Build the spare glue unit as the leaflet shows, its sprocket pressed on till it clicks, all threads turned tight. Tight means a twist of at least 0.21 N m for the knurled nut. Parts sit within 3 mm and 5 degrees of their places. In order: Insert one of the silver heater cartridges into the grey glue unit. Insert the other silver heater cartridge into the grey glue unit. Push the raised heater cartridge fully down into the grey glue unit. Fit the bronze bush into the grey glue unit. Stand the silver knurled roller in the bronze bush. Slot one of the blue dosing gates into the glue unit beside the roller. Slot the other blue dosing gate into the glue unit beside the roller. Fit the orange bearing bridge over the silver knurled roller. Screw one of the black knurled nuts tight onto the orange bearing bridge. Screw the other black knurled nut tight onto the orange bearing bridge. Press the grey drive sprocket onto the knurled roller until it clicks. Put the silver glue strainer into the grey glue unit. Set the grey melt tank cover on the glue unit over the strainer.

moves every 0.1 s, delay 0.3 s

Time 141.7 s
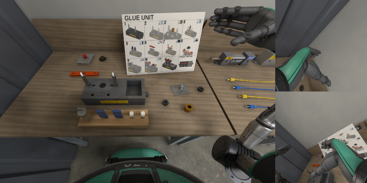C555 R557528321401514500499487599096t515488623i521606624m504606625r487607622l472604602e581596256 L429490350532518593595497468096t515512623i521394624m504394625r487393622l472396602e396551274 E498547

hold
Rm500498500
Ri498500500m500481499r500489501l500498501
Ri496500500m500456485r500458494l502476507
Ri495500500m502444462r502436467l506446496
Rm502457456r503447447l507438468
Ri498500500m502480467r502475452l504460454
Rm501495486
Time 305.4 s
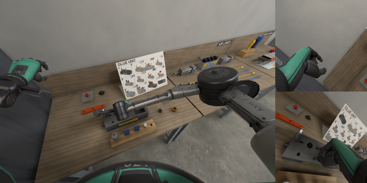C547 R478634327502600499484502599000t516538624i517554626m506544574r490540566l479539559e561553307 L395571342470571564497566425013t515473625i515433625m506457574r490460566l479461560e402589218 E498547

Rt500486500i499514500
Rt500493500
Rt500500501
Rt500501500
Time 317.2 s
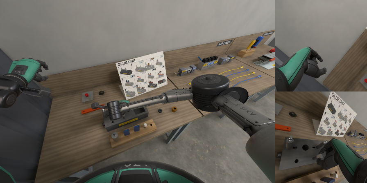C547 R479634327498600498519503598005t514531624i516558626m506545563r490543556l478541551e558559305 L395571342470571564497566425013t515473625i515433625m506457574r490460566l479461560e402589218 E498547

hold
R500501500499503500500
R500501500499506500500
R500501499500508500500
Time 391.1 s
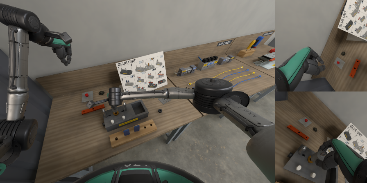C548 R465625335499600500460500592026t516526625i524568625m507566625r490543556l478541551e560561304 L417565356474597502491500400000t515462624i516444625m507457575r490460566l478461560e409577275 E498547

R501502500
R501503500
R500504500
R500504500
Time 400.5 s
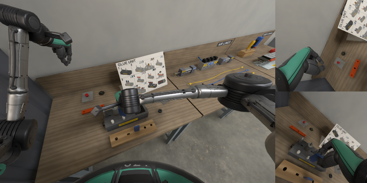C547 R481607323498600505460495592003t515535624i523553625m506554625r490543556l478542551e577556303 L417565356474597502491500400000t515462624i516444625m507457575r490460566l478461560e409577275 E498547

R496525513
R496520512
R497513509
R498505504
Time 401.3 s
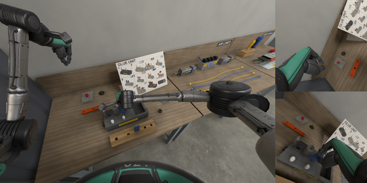C548 R476625335498600504460495592003t515535624i523553625m506554625r490543556l478542551e572562302 L417565356474597502491500400000t515462624i516444625m507457575r490460566l478461560e410577275 E498547

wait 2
R500500500
R499500502
R498501504
R497501505501499500500i499493498
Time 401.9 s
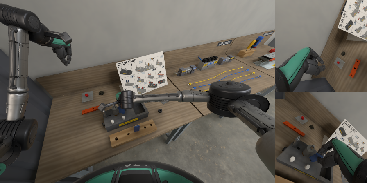C547 R476625335498600504460495592003t515535624i523553625m506554625r490543556l478542551e572562302 L417565356474597502491500400000t515462624i516444625m507457575r490460566l478461560e409577275 E498547

R498501505
R498500504
R498500504
R498500504
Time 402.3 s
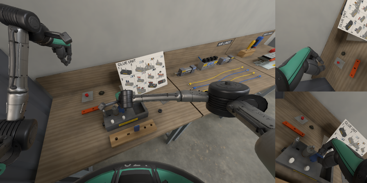C547 R476626336498600505460495592003t515535624i523553626m506554625r490543556l478542551e571562302 L417565356474597502491500400000t515462624i516444625m507457575r490460566l478461560e409577275 E498547

R498501504
R498501504501499501500
R499501503
R500502502
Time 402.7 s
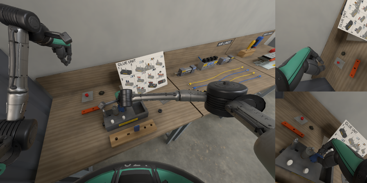C547 R475626338498600505460494591003t515535624i524553626m506554625r490543556l478542551e570562302 L417565356474597502491500400000t515462624i516444625m507457575r490460566l478461560e409577275 E498547

R500502500
R500502499
R500502499
R500502500
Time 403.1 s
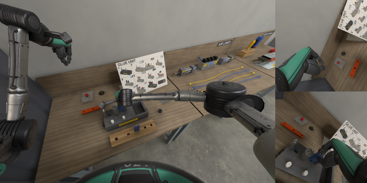C547 R474627340497600506459493591003t515535624i524553626m506554625r490543556l478542551e569563302 L417565356474597502491500400000t515462624i516444625m507457575r490460566l478461560e409577275 E498547

R500499500
hold
hold
hold
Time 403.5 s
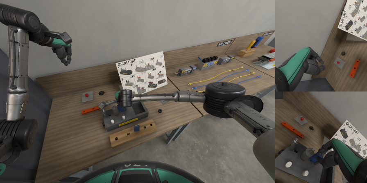C547 R474628340497600506459493591003t515535624i524553626m506554625r490543556l478542551e569563302 L417565356474597502491500400000t515462624i516444625m507457575r490460566l478461560e409577275 E498547

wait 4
R501498500
R501497500500501501500
R500498500500501502500
R500500500
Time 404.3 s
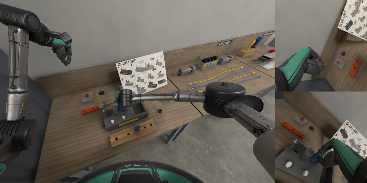C547 R474628340497600506459493591003t515535624i524553626m506554625r490543556l478542551e569563302 L417565356474597502491500400000t515462624i516444625m507457575r490460566l478461560e409577275 E498547

R500501500
R500502500
R500503500
R500503500
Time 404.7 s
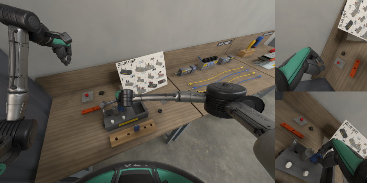C547 R474627340495600506460493591003t515535624i524553626m506554625r490543556l478542551e570564302 L417565356474597502491500400000t515462624i516444625m507457575r490460566l478461560e409577275 E498547

R500504499
R500504499
R500505500
R501505500
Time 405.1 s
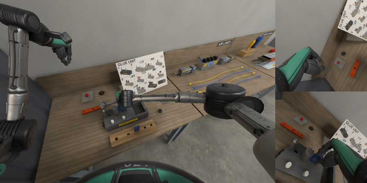C547 R474629340495600506460493591003t515535624i524553626m506554625r490543556l478542551e570564302 L417565356474597502491500400000t515462624i516444625m507457575r490460566l478461560e409577275 E498547

R501505500
R500505500
R500505499
R500503499
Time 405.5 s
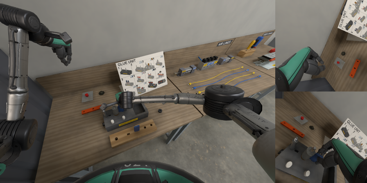C547 R474631340495600506460493591003t515535624i524553626m506554625r490543556l478542551e569565301 L417565356474597502491500400000t515462624i516444625m507457575r490460566l478461560e409577275 E498547

R500499500
hold
hold
hold
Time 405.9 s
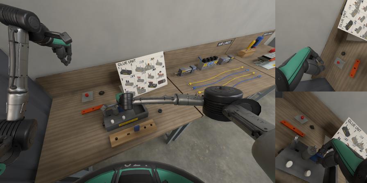C547 R474633340495600506460493591003t515535624i524553626m506554625r490543556l478542551e569566301 L417565356474597502491500400000t515462624i516444625m507457575r490460566l478461560e409577275 E498547

hold
Rt502514495i498493497
Rt502512496i499494498m500495498
R501500500t501505499i499498499m500498499
Rt500499500i500501500m500501500
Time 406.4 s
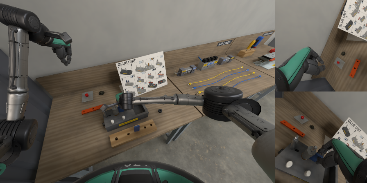C547 R474633340495600506460493591003t515535624i524553626m506554625r490543556l478542551e569566301 L417565356474597502491500400000t515462624i516444625m507457575r490460566l478461560e409577275 E498547

Ri500501500
Rt500498500i500502500m500502500
Rt500498500i500502500m500502500
Rt500495500i500505500m500505500
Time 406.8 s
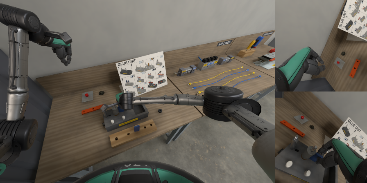C547 R474633340495600506460493591006t515534624i524555626m506555625r490543556l478542551e569566301 L417565356474597502491500400000t515462624i516444625m507457575r490460566l478461560e409577275 E498547

Rt500495500i500509500m500508500r500499502l500499501
Rt500497500r500498506l501498505
Rt500501500r500498504l501499504
Rt500501500i500501499r500498507l501499506
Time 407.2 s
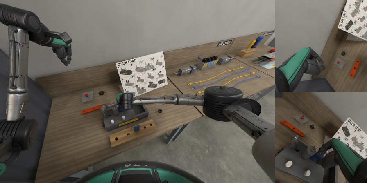C547 R474633340495600506460493591015t515530624i524559626m506560625r490543556l478541551e569566301 L417565356474597502491500400000t515462624i516444625m507457575r490460566l478461560e409577275 E498547

R500493499
R500485499r500499505l500499504
R500478500501501501500r500500502l500500502
R500476500502501502500
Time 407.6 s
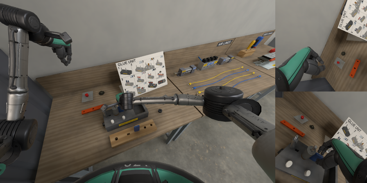C547 R474632340495600506460493591019t515530624i524564625m506564625r490540563l479539557e570566301 L417565356474597502491500400000t515462624i516444625m507457575r490460566l478461560e409577275 E498547

R500479499505500504500r500500501
R501485499507500505500
R501492498506500505500
R500495498505499504500
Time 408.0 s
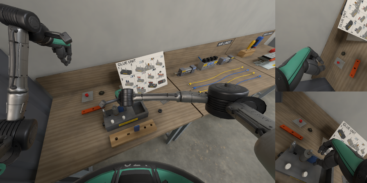C547 R474623340493599508461489591019t515530624i524564625m506564625r490540565l478539559e571564302 L417565356474597502491500400000t515462624i516444625m507457575r490460566l478461560e409577275 E498547

R500497499
R500499500501500501500
hold
hold
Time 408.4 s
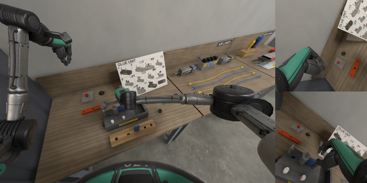C547 R474620340486598517461479590019t515530624i524564625m506564625r490540566l478539559e575565300 L417565356474597502491500400000t515462624i516444625m507457575r490460566l478461560e409577275 E498547

hold
Re500506497
Re500517491
Re500525485
Re499527483
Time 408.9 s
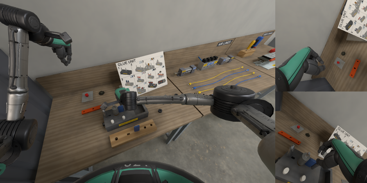C547 R474619340485597517462479590019t515530624i524564625m506564625r490540566l478539559e576566300 L417565356474597502491500400000t515462624i516444625m507457575r490460566l478461560e409577275 E498547

R500500499e497527482
R500501499e496525483
Re497514489
hold
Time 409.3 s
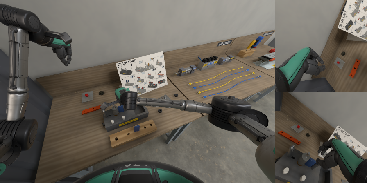C547 R474619340485597517462479590019t515530624i524564625m506564625r490540566l478539559e575577293 L417565356474597502491500400000t515462624i516444625m507457575r490460566l478461560e409577275 E498547

hold
hold
hold
Li500499500
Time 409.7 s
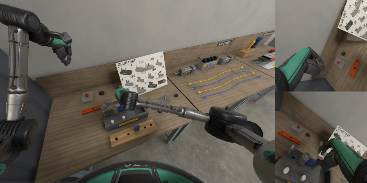C547 R474619340485597517462478590019t515530624i524564625m506564625r490540566l478539559e575581290 L417565356474597502491500400000t515462624i516444625m507457575r490460566l478461560e409577275 E498547

Lt499507502i500491502m499499504
Lt499521503i501478503m499496521
Lt500535501i503463501m498475543
Lt501537499i506463499m500443545
Lt501530497i505477498m499441529
Li505488498m502459508
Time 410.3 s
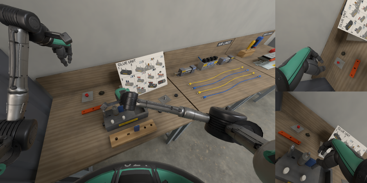C547 R474620340485597517462478590019t515530624i524564625m506564625r490540566l478539559e575581290 L417565356474597502491500400008t515469626i516435627m506456581r490460566l478461560e409577275 E498547

Lt500510497i503493498
hold
hold
hold
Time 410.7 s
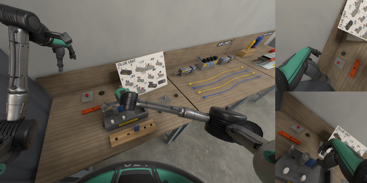C547 R474620340485597517462478590019t515530624i524564625m506564625r490540566l478539559e575580290 L417565356474597502491500400094t516507624i522399626m505398626r490460566l478461560e409577275 E498547

hold
R502500499 L501500499t500498501i500499500m500501500
R508500498503500501500 L504503497499504500500t500488502i500505500m500507500
R515500495507500502500 L508506495498508499500t500482501i500511500m500512500
R524500491512500504500 L513510492497512499500t500485501i500512500m500512500
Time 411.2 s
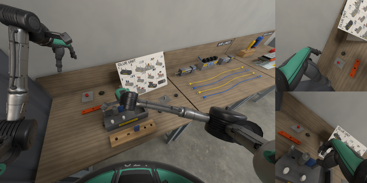C547 R474620340485597517462478590019t515530624i524564625m506564625r490540566l478539559e575580290 L417565356474597502491500400096t515513623i524397625m506394625r490460566l478461560e409577275 E498547

R531500489515501506500 L518513490496515499500t499490500i500511500m500512500
R536501488516501507500 L520515489496517499500t499490500i500512500m500512500
R538501487517500507500 L520516488495518498500t500487500i500512500m500512500
R541501486516500505500e540495466 L520516488495518498500t500489500i500511500m500512500
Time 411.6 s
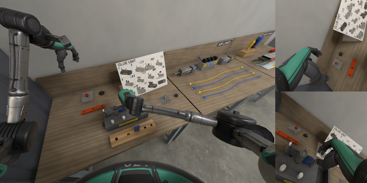C548 R480620338482595527463468587019t515530624i524564625m506564625r490540566l478539559e583582285 L420568354476597502480497402076t516497624i524407625m506405625r490460566l478461560e410579273 E498547

R544500485514501504500e539489468 L520515488495518498500t500490500i500512500m500512500e491501491
R548500485513501502500e538483468 L520516489495518498500t500491500i500512500m500512500e482494490
R551500484512501499500e536478468 L519516489495518498500t500491500i500507500m500511500e486495491
R552500484510502497500e533474471 L520516488495518498500t500497500i500505500m501505500
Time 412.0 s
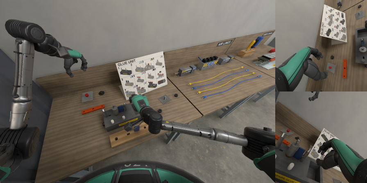C547 R496619334474583548468445577019t515530624i524564625m506564625r490540566l478539559e600582272 L429575350478598502455492411049t515484625i524421625m506419625r490460566l478461560e410582271 E498547

R551499485508503496500e529471475 L521516488496519498500t500496500i500503500m501504500
R548499486505503494500 L521516488496519498500t500498499r500500499
R543499488504503493500 L520516489496518498500t501493498i500504499m500504499r500500498l501500498e498500497
R533500491503503494500 L519516489496518498500t500498500i500501500m500501500r500500499l501500500e494497497
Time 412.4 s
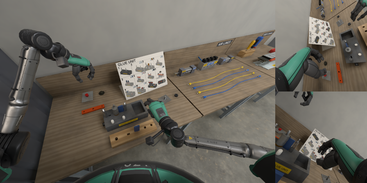C547 R518619329475574563470432567019t515530624i524564625m506564625r490540566l478539559e616573259 L438581345481598501432488427028t515475625i524431626m506432625r490460566l478461560e406581267 E498547

R522500494502502496500 L518516488496518498500e498499498
R511500497 L519516488496518498500r500500501l500500501
R504500499 L520516489497519497500t500501500
L520516489497519497500
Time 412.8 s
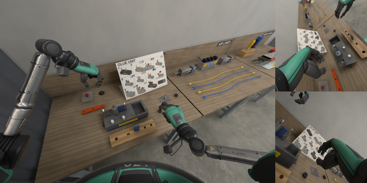C547 R536618324483571568467431564019t515530624i524564625m506564625r490540566l478539559e624561251 L447589340484599500414486450020t515470623i524435625m507435625r490460565l479461559e405582266 E498547

L520516488497518498500
L520516488497518498500
L521516488497518498500e501498505
L520516489497519498500e500497506
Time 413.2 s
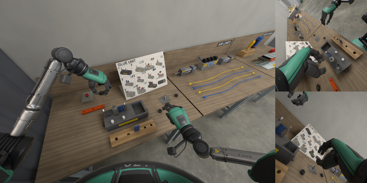C547 R540618323485571569466431564019t515530624i524564625m506564625r490540566l478539559e626559250 L456596335488599500404488477022t515472624i524434625m507435625r490460566l479461560e408583266 E498547

L519516489497519497500
L520515489497518497500
L520515488498518498500
L521515488498519498500e506498507
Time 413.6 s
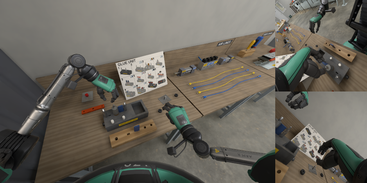C547 R540618323485571569466431564019t515530624i524564625m506564625r490540566l478539559e626559250 L465603330490599499401490505023t515472624i524434625m507435625r490460566l479461560e409583268 E498547

L520516488498518497500e505496509
L519516489498518497500
L520516489498519497500
L521515488499519497500e510497509
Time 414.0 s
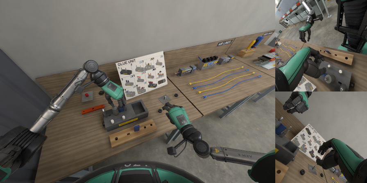C547 R540618323485571569466431564019t515530624i524564625m506564625r490540566l478539559e626559250 L475610325493600498406494533023t515472624i524434625m507435625r490460566l479461560e413584271 E498547

L520516488499518497500e509495510
L519516489499518497500
L520516488499518497500
L520515488499519498500
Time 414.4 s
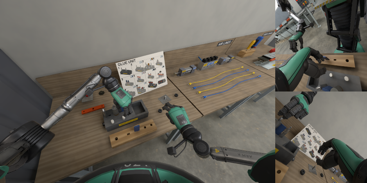C547 R540618323485571569466431564019t515530624i524564625m506564625r490540566l478539559e626559250 L485618319497600497421499561023t515472624i524434625m507435625r490460566l479461560e419583275 E498547

L520515489499519498500e515496512
L519514490499517497500e514494512
L516513491499515497500
L512510492499511498500
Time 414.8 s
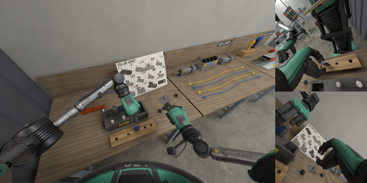C547 R540618323485571569466431564019t515530624i524564625m506564625r490540566l478539559e626559250 L493624315500600496438503578023t515472624i524434625m507435625r490460566l479461560e425584278 E498547

L509507494499508499500
hold
hold
L500500500
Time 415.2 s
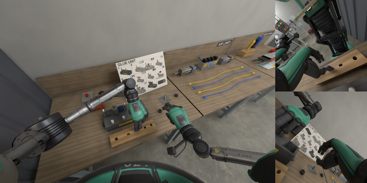C547 R540618323485571569466431564019t515530624i524564625m506564625r490540566l478539559e626559250 L500630311502600495457506590023t515472624i524434625m507435625r490460566l479461560e431583282 E498547

hold
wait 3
L501506502500502500500
L502512504500504499500
L503514504
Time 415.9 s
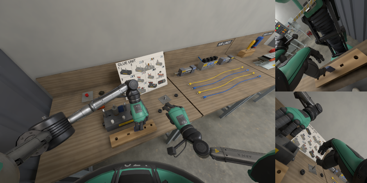C547 R540618323485571569466431564019t515530624i524564625m506564625r490540566l478539559e626559250 L501631310502600494460506591023t515472624i524434625m507435625r490460566l479461560e433583282 E498547

L502515502501502500500
L501515500
L500513500e500499502
L499507500
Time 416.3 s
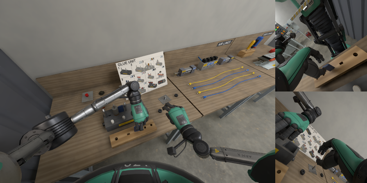C547 R540618323485571569466431564019t515530624i524564625m506564625r490540566l478539559e626559250 L502635311503600494463507593023t515472624i524434625m507435625r490460566l479461560e435583283 E498547

L499502500
hold
Lt500498500i500503500m500503500
Lt500495500i500505500m500505500
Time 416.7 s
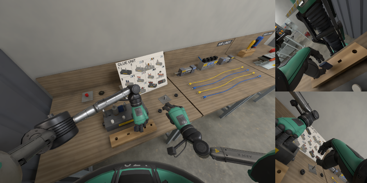C547 R540618323485571569466431564019t515530624i524564625m506564625r490540566l478539559e626559250 L502640312502600495465506593023t515472624i524434625m507435625r490460566l479461560e436583283 E498547

Li500505500
Lt500496500i500506500m500505500
Lt500496500i500506500m500505500
Lt500496500i500506500m500505500
